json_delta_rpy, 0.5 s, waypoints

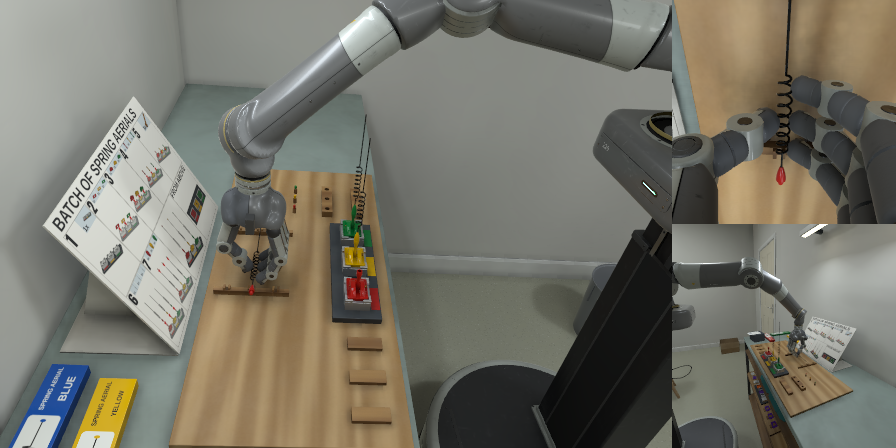R 747 -63 49, 0 0 -100, -100 7 0, 7, tips 0 -16 174, 30 14 177, 0 14 177, -30 14 178. Base. Camera 709 673 708, -12 -79 -60, -99 9 8

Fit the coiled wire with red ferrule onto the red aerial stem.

{"arm": {"position": {"x": -36.8, "y": 22.7, "z": 57.9}, "rotation": {"roll": -15.5, "pitch": -1.1, "yaw": 15.7}, "grip": 0.00, "thumb": {"thumb_x": 0.0, "thumb_y": 23.5, "thumb_z": -12.4}, "index": {"index_x": 0.0, "index_y": -14.0, "index_z": -6.0}, "middle": {"middle_x": 0.0, "middle_y": -13.4, "middle_z": -5.4}, "ring": {"ring_x": 0.0, "ring_y": -13.6, "ring_z": -5.3}}}
